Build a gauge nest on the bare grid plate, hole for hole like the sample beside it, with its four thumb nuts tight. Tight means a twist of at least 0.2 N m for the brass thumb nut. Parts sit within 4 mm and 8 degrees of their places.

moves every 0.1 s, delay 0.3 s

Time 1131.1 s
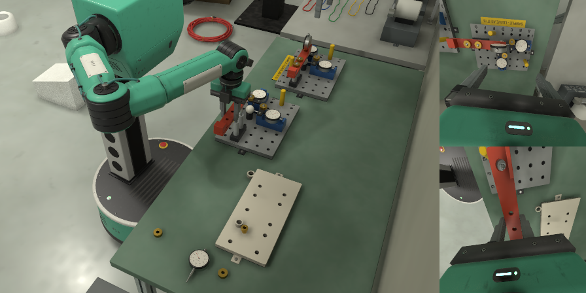C545 R509717500499600499591500458032e435658440 L599694624500600500554500584110e544665695

R505520517e517510510
R501519508
R499512502
R498505500
hold
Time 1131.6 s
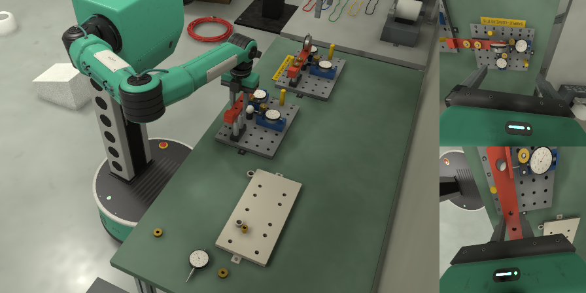C545 R516724517500600500590500457032e452659449 L599694624499600500554500584110e544665695

hold
hold
R499499500
R499501500
R499503500499499500500
R499503499
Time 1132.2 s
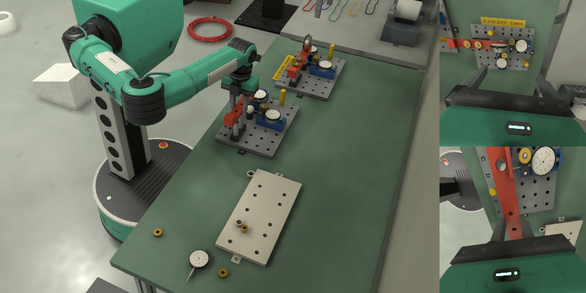C545 R516727517500600500590500457032e453661449 L599694624500600500554500584110e544665695

R499503499
R498503500
R498503500
R499503500
R499504500
